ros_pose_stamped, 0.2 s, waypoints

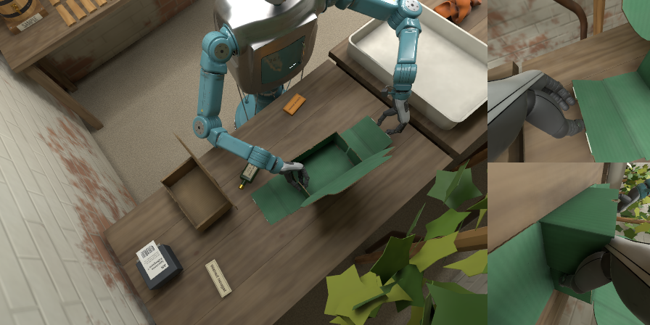R 621 -201 811, 76 -2 -65, -3 100 -7, 0, tips 12 37 124, 21 49 125, 2 49 125. L 585 210 831, -10 -44 -89, -94 -24 23, 30, tips 16 -24 124, 21 -69 125, 4 -69 125. Base. Camera 855 -440 1927, -36 8 -93, 48 87 -11
right_pose: {position: {x: 0.6209, y: -0.2010, z: 0.8107}, orientation: {x: -0.027, y: 0.908, z: -0.024, w: 0.418}}
right_gripper: {position: 0.0000}
right_thumb: {thumb_x: 0.0125, thumb_y: 0.0374, thumb_z: 0.1241}
right_index: {index_x: 0.0208, index_y: 0.0488, index_z: 0.1247}
right_middle: {middle_x: 0.0019, middle_y: 0.0490, middle_z: 0.1248}
left_pose: {position: {x: 0.5845, y: 0.2105, z: 0.8313}, orientation: {x: 0.783, y: -0.577, z: 0.092, w: 0.214}}
left_gripper: {position: 0.0302}
left_thumb: {thumb_x: 0.0163, thumb_y: -0.0242, thumb_z: 0.1242}
left_index: {index_x: 0.0210, index_y: -0.0693, index_z: 0.1253}
left_middle: {middle_x: 0.0039, middle_y: -0.0694, middle_z: 0.1252}
base: {forward: 0.0000, left: 0.0000, turn_left: 0.000}

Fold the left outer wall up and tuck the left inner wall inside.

right_pose: {position: {x: 0.6207, y: -0.2026, z: 0.7988}, orientation: {x: -0.029, y: 0.908, z: -0.025, w: 0.418}}
right_thumb: {thumb_x: 0.0201, thumb_y: 0.0747, thumb_z: 0.1043}
right_index: {index_x: 0.0183, index_y: 0.0263, index_z: 0.1119}
right_middle: {middle_x: 0.0056, middle_y: 0.0375, middle_z: 0.1180}
left_pose: {position: {x: 0.5872, y: 0.1851, z: 0.8650}, orientation: {x: 0.708, y: -0.648, z: 0.055, w: 0.277}}
left_gripper: {position: 0.0314}
left_thumb: {thumb_x: 0.0207, thumb_y: -0.0235, thumb_z: 0.1249}
left_index: {index_x: 0.0212, index_y: -0.0698, index_z: 0.1250}
left_middle: {middle_x: 0.0039, middle_y: -0.0693, middle_z: 0.1251}
